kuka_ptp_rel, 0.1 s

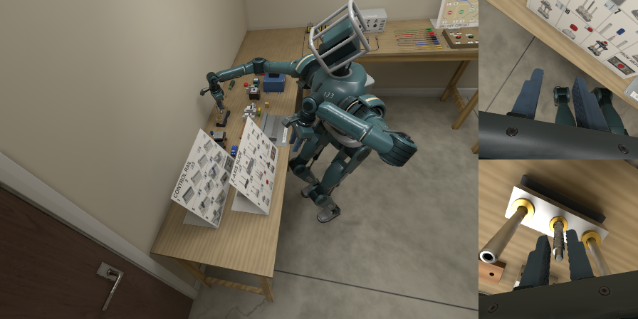R joints 79 56 -71 59 -100 94 -4, 534 -490 939, 0 0 -100, 9 -100 0, 20. L joints 137 59 -102 121 -69 91 51, 381 217 1160, 30 -6 -95, -19 -98 0, 35. Torso joints 383. Base. Camera 717 807 1912, -11 -64 -76, -92 35 -16

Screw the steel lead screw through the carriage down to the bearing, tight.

R: PTP_REL {A1 0.15, A2 -0.03, A3 -0.27, A4 -0.13, A5 0.13, A6 -0.12, A7 -11.76}
